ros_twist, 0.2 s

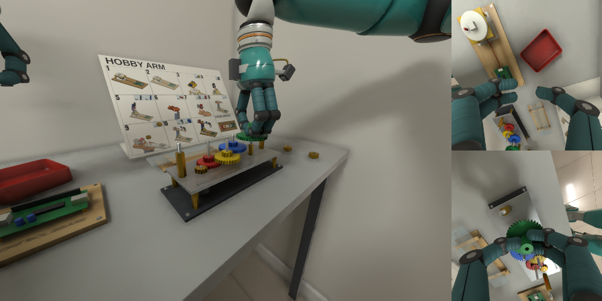R 430 -207 865, -6 0 -100, -100 8 6, 5, tips 0 -14 129, 12 8 131, -12 7 131. L 507 159 952, 0 0 -100, 100 -9 0, 26, tips 0 22 129, 12 -21 131, -12 -21 131. Base. Camera 179 -38 939, 86 -38 -34, -40 -91 0

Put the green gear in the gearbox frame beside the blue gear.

right_twist: {linear: {x: 0.000, y: 0.000, z: -0.023}, angular: {x: 0.00, y: 0.00, z: 0.00}}
right_gripper: {position: 0.000}
right_thumb: {thumb_x: 0.000, thumb_y: 0.000, thumb_z: 0.000}
right_index: {index_x: 0.000, index_y: 0.000, index_z: 0.000}
right_middle: {middle_x: 0.000, middle_y: 0.000, middle_z: 0.000}
left_twist: {linear: {x: 0.000, y: 0.000, z: 0.000}, angular: {x: 0.00, y: 0.00, z: 0.00}}
left_gripper: {position: 0.026}
left_thumb: {thumb_x: 0.000, thumb_y: 0.000, thumb_z: 0.000}
left_index: {index_x: 0.000, index_y: 0.000, index_z: 0.000}
left_middle: {middle_x: 0.000, middle_y: 0.000, middle_z: 0.000}
cmd_vel: {linear: {x: 0.000, y: 0.000}, angular: {z: 0.00}}
